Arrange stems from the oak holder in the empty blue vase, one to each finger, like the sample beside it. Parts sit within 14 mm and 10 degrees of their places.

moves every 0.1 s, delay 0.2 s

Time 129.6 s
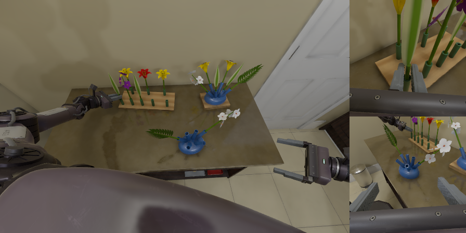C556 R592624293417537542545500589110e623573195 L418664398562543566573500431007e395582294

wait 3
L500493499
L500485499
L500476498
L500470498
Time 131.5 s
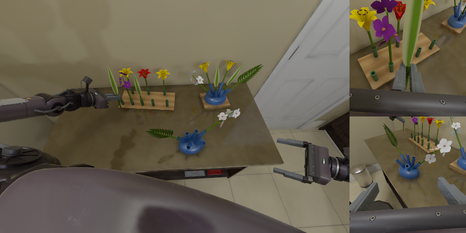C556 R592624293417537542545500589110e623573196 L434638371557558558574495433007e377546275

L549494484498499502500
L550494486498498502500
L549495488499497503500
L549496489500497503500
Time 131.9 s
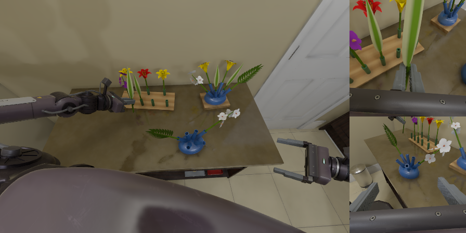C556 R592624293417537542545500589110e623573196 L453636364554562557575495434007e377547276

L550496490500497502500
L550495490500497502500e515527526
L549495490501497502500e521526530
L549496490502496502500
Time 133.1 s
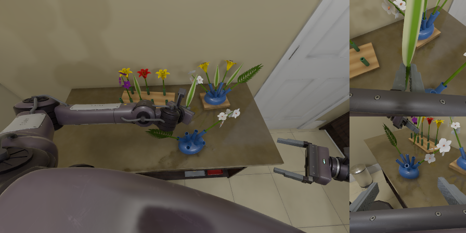C556 R592624293417537542545500589110e622573195 L521632348535563569586507450007e415585309

L519508482504495501500
L507509488503497501500
L501506493
hold
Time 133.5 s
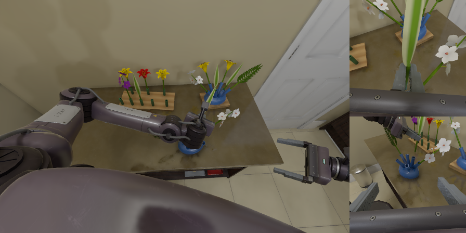C556 R592624293417537542545500589110e622573195 L533634340528559576590511458007e430583317

hold
hold
hold
hold
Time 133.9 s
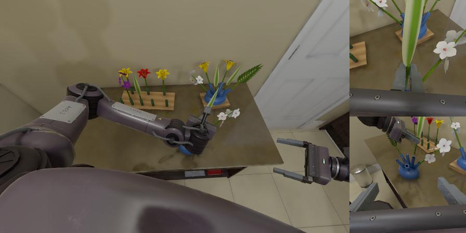C556 R592624293417537542545500589110e622574195 L534636339527558577590512459007e433582319

hold
L497500500
hold
hold
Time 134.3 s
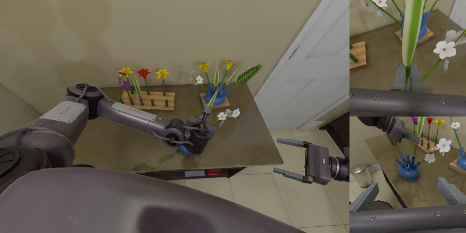C556 R592624293417537542545500589110e622573195 L533636339527558576590512458007e433582319

hold
L499505498500499499500
L497511497
L496513497
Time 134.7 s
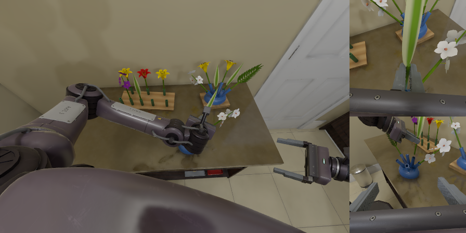C556 R592624293417537542545500589110e622573195 L533637339527558577591511459007e434582319

L496514497
L496516497
L495518497499500500500
L495520496499500501500
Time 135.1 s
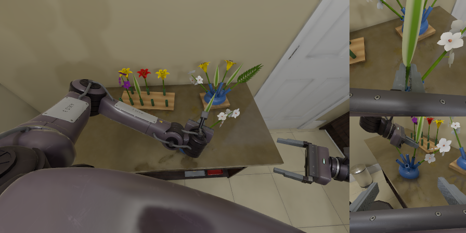C556 R592624293417537542545500589110e622573195 L532643338527558577591511459007e436579321

L495523496499500502500
L496521497
L496517497499500501500
L497508498
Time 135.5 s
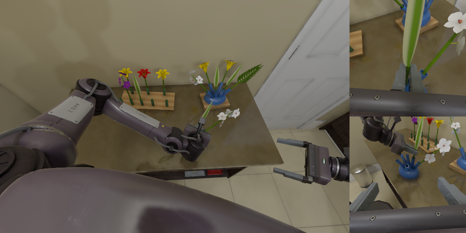C556 R592624293417537542545500589110e622573195 L530653337526560576590512459007e439580321

hold
L499500499
hold
L499499499500500500519
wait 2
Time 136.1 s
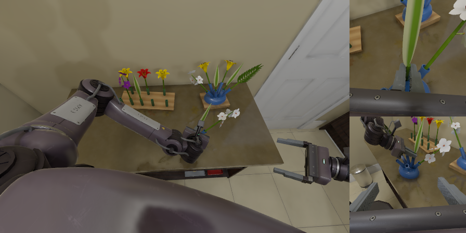C556 R592624293417537542545500589110e622573195 L530655336525560576590513459007e440580321

hold
hold
hold
hold
hold
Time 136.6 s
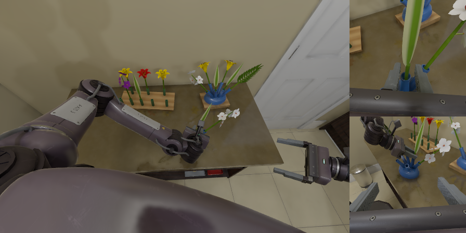C556 R592624293417537542545500589110e622573195 L530655336526560576590513459026e440580321

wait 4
L496495493
L493488487499500500500
L491480482498500499500
L489475481496500498500
L489475490494500496500
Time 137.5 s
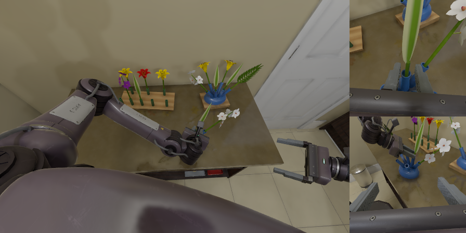C556 R592624293417537542545500589110e622573195 L529653334526561575590513459026e438580321

L489478500493500495500
L489479504492500495500
L488481506492499496500
L487486510494499496500
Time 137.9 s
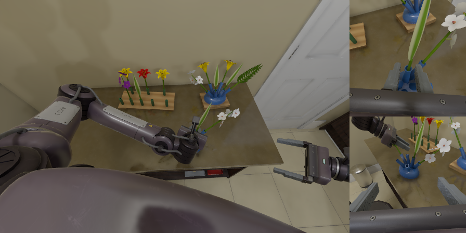C556 R592624293417537542545500589110e622574195 L524641330530567569591503458026e420586312

L487488513495499496500
L487488513494498497500
L486489513494498497500
L480490517494497497500e515535453
